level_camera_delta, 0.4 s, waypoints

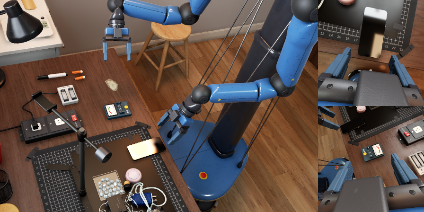R -14 1014 1135, 12 67 -73, -99 0 -17, 87. L 213 1142 866, -45 86 -22, -44 0 90, 87. Camera 1975, 12 75 66, 99 -16 0

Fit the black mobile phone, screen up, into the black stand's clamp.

R500500500 L470552486500499500500
